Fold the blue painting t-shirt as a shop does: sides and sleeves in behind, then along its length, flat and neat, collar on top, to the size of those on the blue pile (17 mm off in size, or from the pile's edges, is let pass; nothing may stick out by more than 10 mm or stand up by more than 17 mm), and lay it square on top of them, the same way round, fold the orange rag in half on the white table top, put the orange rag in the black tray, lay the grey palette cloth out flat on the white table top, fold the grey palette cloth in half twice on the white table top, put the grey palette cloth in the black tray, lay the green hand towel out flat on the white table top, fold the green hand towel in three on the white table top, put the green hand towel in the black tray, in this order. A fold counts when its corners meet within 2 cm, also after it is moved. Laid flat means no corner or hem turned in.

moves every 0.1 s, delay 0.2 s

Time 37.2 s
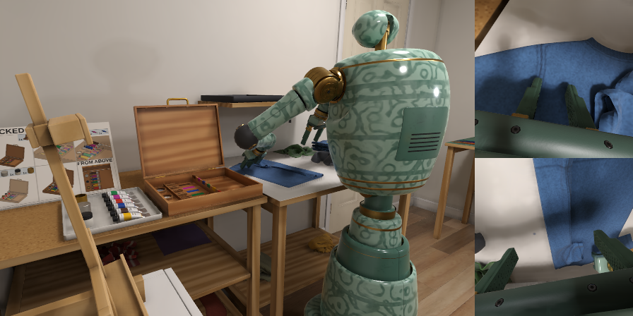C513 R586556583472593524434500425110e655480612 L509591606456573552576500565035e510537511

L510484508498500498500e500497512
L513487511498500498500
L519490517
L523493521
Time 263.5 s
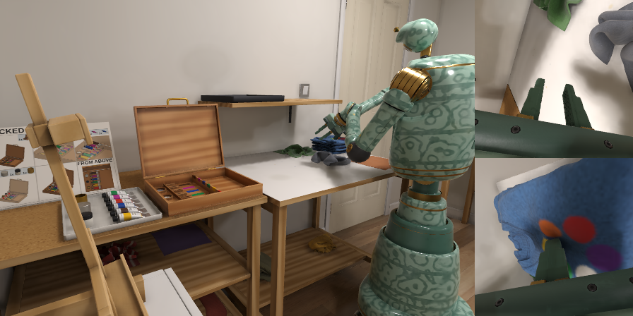C513 R659574714467582547547557433000e740493686 L607556630439565545552576462028e628559545

hold
R500501500
hold
hold
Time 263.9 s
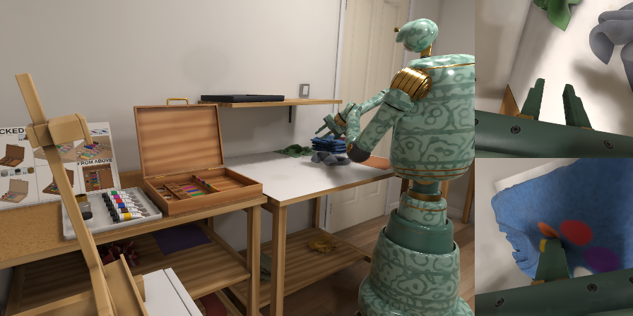C513 R659575714467582547547557433000e740494686 L607556630439565545552576462028e628559545

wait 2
R500500501
R499500502
R498500503
R498501504
R498501504
R498500503
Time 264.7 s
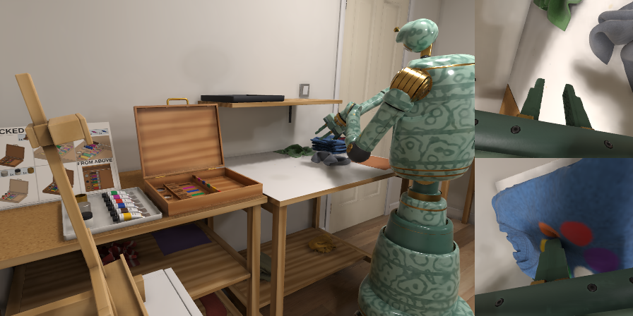C513 R658575715467582547547557433000e739494686 L607556630439565545552576462028e628559545

R498500503
R498500503
hold
hold
